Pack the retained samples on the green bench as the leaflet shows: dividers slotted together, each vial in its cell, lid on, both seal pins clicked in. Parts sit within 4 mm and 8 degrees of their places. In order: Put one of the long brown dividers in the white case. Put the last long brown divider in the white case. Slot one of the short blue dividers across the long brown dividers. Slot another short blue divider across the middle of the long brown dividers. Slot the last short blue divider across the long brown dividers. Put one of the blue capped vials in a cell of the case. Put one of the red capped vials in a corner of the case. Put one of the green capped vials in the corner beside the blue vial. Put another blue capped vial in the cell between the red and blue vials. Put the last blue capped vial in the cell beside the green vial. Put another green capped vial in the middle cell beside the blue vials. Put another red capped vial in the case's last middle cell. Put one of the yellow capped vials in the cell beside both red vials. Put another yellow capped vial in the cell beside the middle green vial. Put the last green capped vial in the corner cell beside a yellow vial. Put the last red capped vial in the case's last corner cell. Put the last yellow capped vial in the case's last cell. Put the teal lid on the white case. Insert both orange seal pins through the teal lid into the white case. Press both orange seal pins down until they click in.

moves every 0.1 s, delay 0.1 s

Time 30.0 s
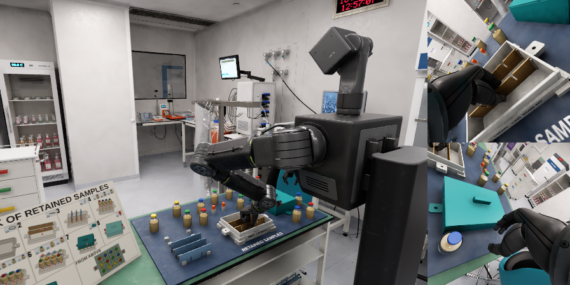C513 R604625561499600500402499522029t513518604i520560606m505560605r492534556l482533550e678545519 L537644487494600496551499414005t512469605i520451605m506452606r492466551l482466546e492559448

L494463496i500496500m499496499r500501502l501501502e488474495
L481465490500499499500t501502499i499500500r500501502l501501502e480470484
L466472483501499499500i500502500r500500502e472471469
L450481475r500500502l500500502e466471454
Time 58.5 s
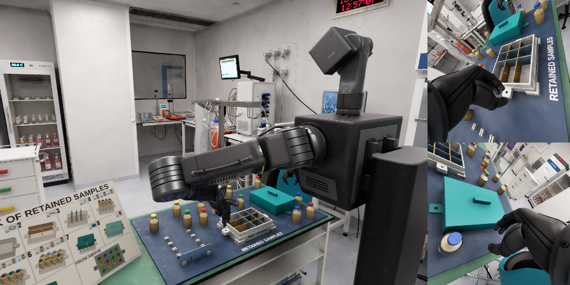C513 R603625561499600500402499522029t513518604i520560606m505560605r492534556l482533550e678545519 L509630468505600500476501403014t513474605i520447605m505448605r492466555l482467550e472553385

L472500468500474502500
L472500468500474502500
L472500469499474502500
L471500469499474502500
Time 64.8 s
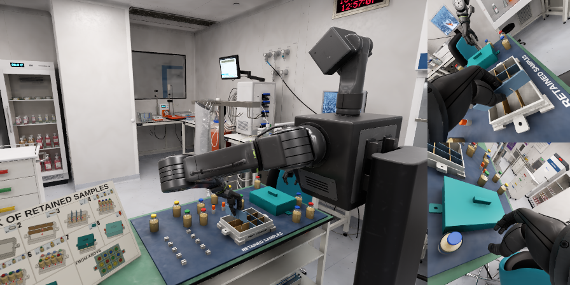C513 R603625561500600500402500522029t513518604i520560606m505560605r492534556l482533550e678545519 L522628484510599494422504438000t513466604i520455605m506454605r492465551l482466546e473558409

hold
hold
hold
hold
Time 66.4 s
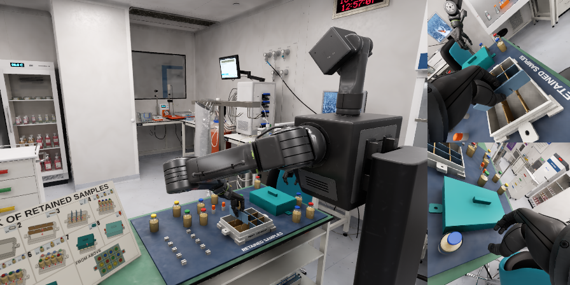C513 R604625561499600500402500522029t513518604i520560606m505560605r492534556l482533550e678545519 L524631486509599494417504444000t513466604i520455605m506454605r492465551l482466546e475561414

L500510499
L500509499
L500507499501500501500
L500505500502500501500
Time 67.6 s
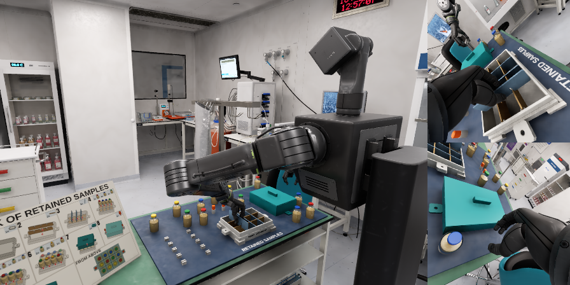C513 R604625561499600500402500522029t513518604i520560606m505560605r492534556l482533550e678545519 L524638486503600502418504442000t513466604i520455605m506454605r492465551l482466546e475563413

hold
R504498487 L500502498
R509497474 L500505498499500501500
R515498459 L500508498t501496499
R517501452500499499500 L501510498
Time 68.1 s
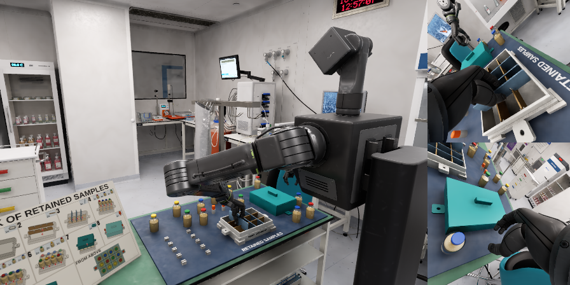C513 R604625559500600500402500522029t513518604i520560606m505560605r492534556l482533550e680544517 L524639486503600502418504442000t513466604i520455605m506454605r492465551l482466546e475563413

R515508458 L501513499r500500501
R510514471 L500515499
R505518484 L500514499
R501519492t500502500i500496500m500497500 L500512499t501496499i500502500m500501500
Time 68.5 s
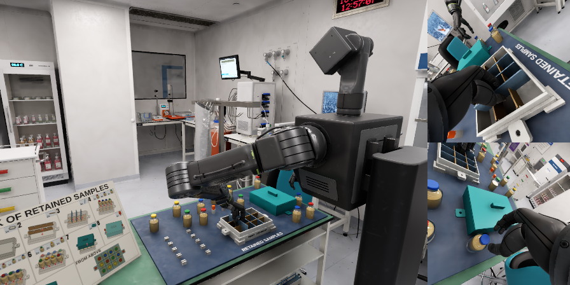C513 R609627546500600500402500521029t513518604i520560606m505560605r492534556l482533550e686544512 L525642486502600501418503442000t513466605i520455605m506454605r492465551l482466546e476565414

R500515496t500505500i500494500m500495500e491502507 L500509499t500499500i500501500
R500510498i500494500m500495500e492501506 L500506499t500501500i500499500m500499500
Ri500494500m500495500 Lt500502500m500499500
Rt500503501i500494500m500495500 L500500499t500499500i500501500m500501500
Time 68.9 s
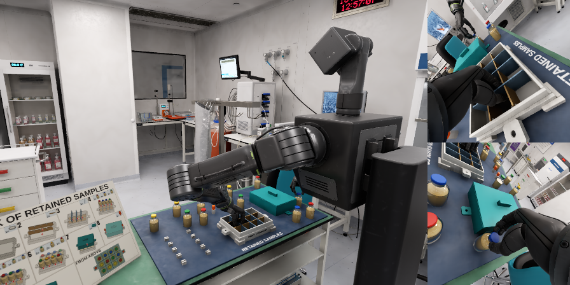C513 R609632545500600500402500521021t513522604i520555606m505556605r492534556l482533550e685544513 L524646486503600501418503442001t513467605i520454606m506453605r492465552l482466546e477567414

Rt500499500i500499499m500495500 L500491499t500500499i500500499m500500499
Ri500500499m500497500 L500481499t500503500i500497500m500497500
Rt500505499i499496499m500499499r500500499l500500499 L500469499500499500500t500511500i500490500m500490500r500501501l500500501
R500499498t500506499r500500498l500500498 L499462499500497500500t500515500i500485500m500486501r500500502l500501502e491479494
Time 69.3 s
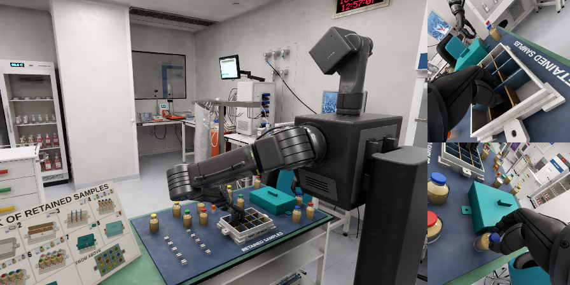C513 R609632545500600500402500521019t513521605i520553605m505552606r492534556l482533550e685544514 L524644486502600501418503442002t513468604i520454605m506453604r492465552l482466546e477566414

R500491498r500500497 L494456501500491500500t500511500i500489500m500490501e490475491
R500480498t500504499l500500498 L486454504500484500500r500500502l500501502e490473488
R500464499 L475458508499479500500
R498452498t501504499r500501498 L465466511499476500500l500500501
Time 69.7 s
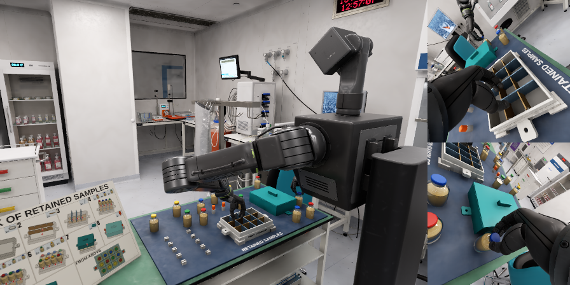C513 R609631545501600500402501521018t512522605i520552606m505553605r492534553l482533548e685544513 L523632487502600502423503436028t513481605i520440605m506440606r492465554l482467549e474559411

R494444496 L456476514499475500500r500501501
R488445491 L451485516499475501500l500500501
R474459483 L448492517499475501500
R460476475 L447497518500475501500
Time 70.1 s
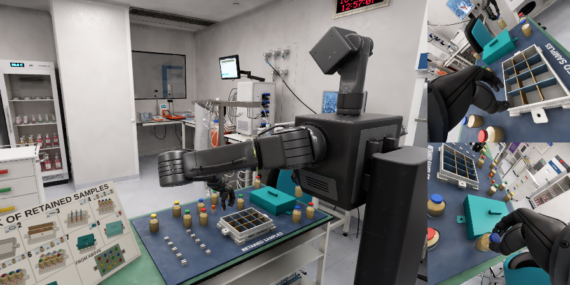C513 R607616544500600500402500521018t512522604i520552606m505553605r492535552l482533547e690541509 L511623492502600501442502419029t513482605i520440605m506440606r492466555l482467550e472554408

R447490468 L446501518500476501500
R439497464e458501532 L448505517500476501500
R435499461e449502534 L457508514500480501500e501501509
R433499459 L468510510500484501500
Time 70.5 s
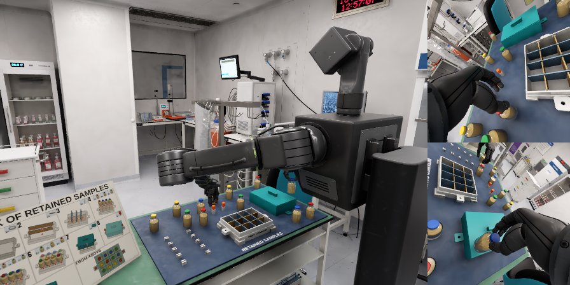C513 R593610537501600500402501521018t512522604i520552606m505553605r492535552l482533547e683540515 L495623498501600500464501407029t513482605i520440605m506440606r492466555l482468550e472554408

R433498458 L481508505500490501500
R434498458
R434498458
R434499458e426514517 L500500499500499501500
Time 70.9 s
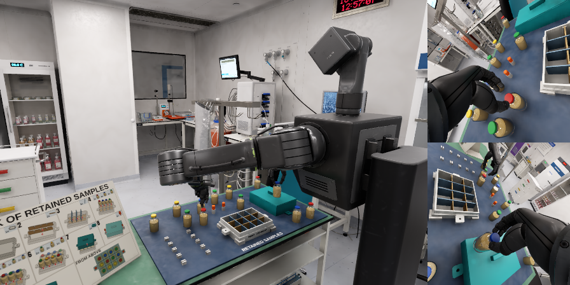C513 R572610526501600500402501521018t512522604i520552606m505553605r492535552l482533547e666542526 L487625501501600500478500402029t513482605i520440605m506440606r492466555l482468550e472554410

R433500458e424513512
R434502459e423513506
R435505460e423516499
R440511462e430518494
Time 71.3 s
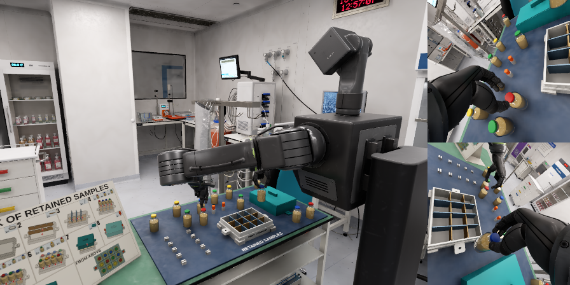C513 R551610514501600500402501521018t512522604i520552606m505553605r492535552l482533547e643546531 L487625501500600500479500402029t513482605i520440605m506440606r492466555l482468550e472554410

R454517471e445519491
R471521480e464519491
R486518490e482514494
hold
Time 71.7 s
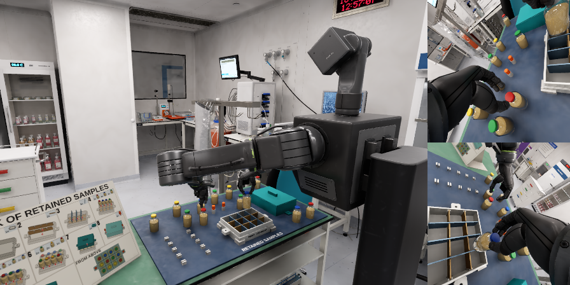C513 R534615505501600500402501521018t512522604i520552606m505553605r492535552l482533547e624552530 L486626501500600500479500402029t513482605i520440605m506440606r492466555l482468550e472554410

hold
hold
hold
hold
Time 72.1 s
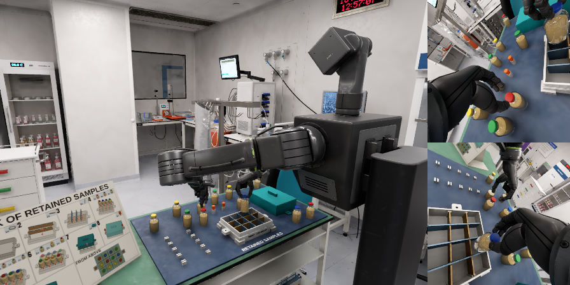C513 R533618504501600500402501521018t512522604i520552606m505553605r492535552l482533547e622554529 L487625501500600500479500402029t513482605i520440605m506440606r492466555l482468550e472554410

hold
hold
R502500500 L503498500
hold
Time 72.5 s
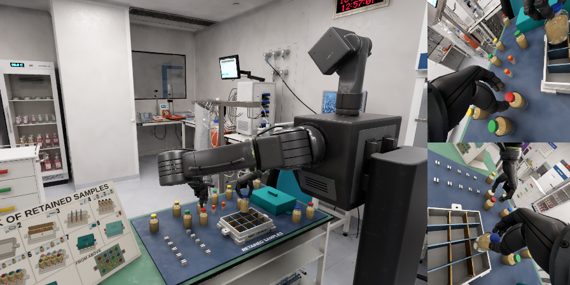C513 R533618504501600500402500521018t512522604i520552606m505553605r492535552l482533547e622554529 L486626501500600500479500402029t513482605i520440605m506440606r492466555l482468550e472554410

hold
R502499500
hold
hold
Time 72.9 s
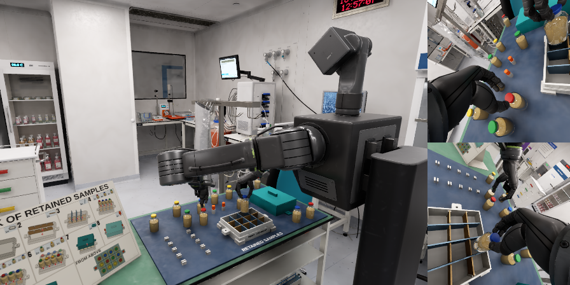C513 R533618504501600500402501521018t512522604i520552606m505553605r492535552l482533547e623554529 L487625501500600500479500402029t513482605i520440605m506440606r492466555l482468550e472554410

R500502499 L502506499
R499505499 L502513499
R499509499 L502517499
R500512499 L502516499
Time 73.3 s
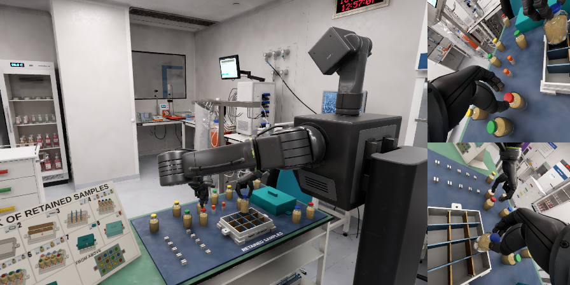C513 R533618504501600500402501521018t512522604i520552606m505553605r492535552l482533547e622554529 L487627501500600500479500402029t513482605i520440605m506440606r492466555l482468550e472555410

R501513500 L501513499
R502512500 L502509499
R502509499
hold
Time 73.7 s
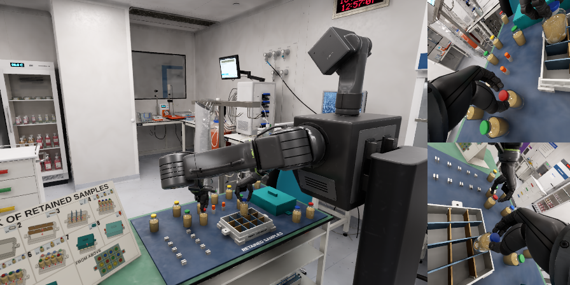C513 R532622504501600500402501521018t512522604i520552606m505553605r492535552l482533547e622557529 L487631501500600500479500402029t513482605i520440605m506440606r492466555l482468550e473557411

hold
hold
R501499500
hold
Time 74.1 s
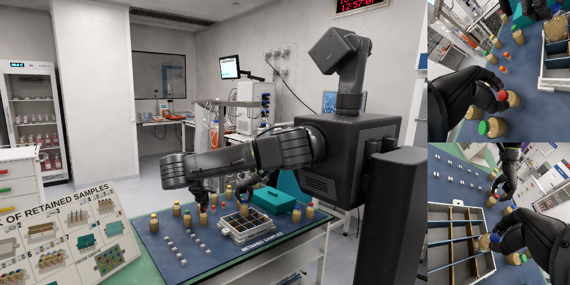C513 R532624504501600500402501521018t512522604i520552606m505553605r492535552l482533547e622558528 L487632501500600500479500402029t513482605i520440605m506440606r492466555l482468550e473557411

R501500500 Lt500496500i500503500m500504500
R502508500 L501501500t500494500i500505500m500506500
R502517499 L501502500i500505500
R503521499 Lt500495500i500505500m500506500
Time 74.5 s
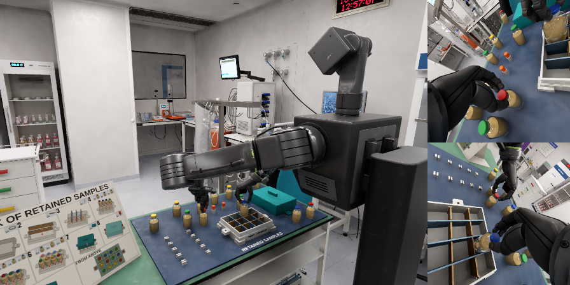C513 R532625504501600500402501521018t512522604i520552606m505553605r492535552l482533547e622558528 L487632501500600500479500402022t513478605i520443605m506444606r492466555l482468550e473557411

R502520499t501503500i500497499 Lt500500499i500505500m500506500
R502514499t500501500i500499500m500499500 L502500499i500506500m500501500
R502509499t500499500i500501500m500501500 Lt500495499i500501500m499502499
Rt500499500i500502500m500502500 Lt500493499i499500499m499502498r500500499l501499498
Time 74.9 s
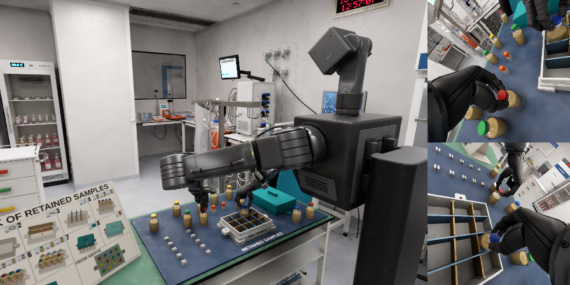C513 R533631504501600500402501521019t512521605i520552606m505553605r492535552l482533547e622562527 L487633501500600500479500402019t513479604i520448606m506447606r492466555l482468550e473558412

R501500500t500498500i500502500m500503500 L501498499r500500498
R501491501t500498500i500503500m500503500e499491503 L502491499i499501499
R501482505t500495500i500506500m500506500r500500501 L502481499r499500498l500500498
R501475516t500498500i500507500r500500502l500500501 L506466499
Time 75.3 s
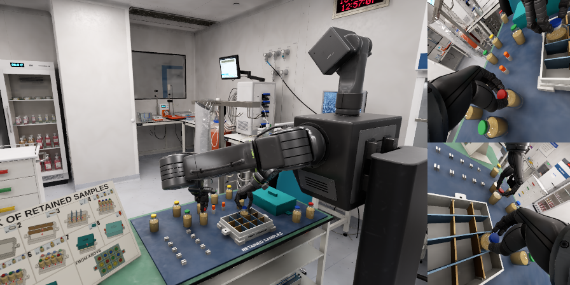C513 R533630504501600500402500521024t512519605i520555606m505556605r492535552l482533547e622562527 L487632501500600500479500402018t512477604i520446605m505447605r492466553l483467548e473557411

R500473531i500505499r500499502 L511453497
R500477547t500501500m500501500r500499502l500500501 L522449494e494477488
R499484558r500500502l500500501 L533452491
R499493565r500500502 L546465487
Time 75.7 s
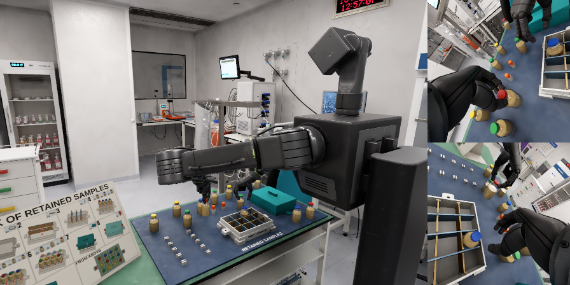C513 R533623514501600500402501521030t512518605i520561605m505560605r492534554l482533548e624555529 L490619500500600500479500402018t512477604i520446605m505447605r491467552l482467547e471553408

R499499566500501501500t500501500i500499500e501485503 L555479485
R499505557l501500501 L558493484
R500509544 L555503485
R500508527 L541512488
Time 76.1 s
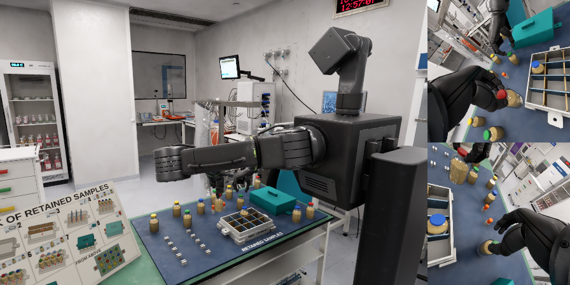C513 R533623533500600499402501521029t512518605i520560605m505560605r492534556l482533549e625550530 L506613495499600500479500402018t512477604i520446605m505447605r491467552l482467547e471550406

L526517493
R501502505 L513515496
hold
hold
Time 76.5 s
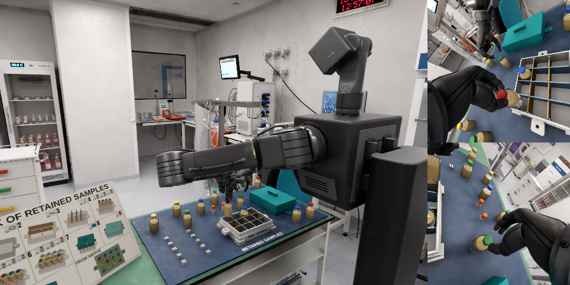C513 R533625538500600500402500522029t512519605i520560605m505560605r492534556l482533550e624551530 L514617493500600500479500402018t512477604i520446605m505447605r491467552l482467547e472554407

hold
hold
hold
hold
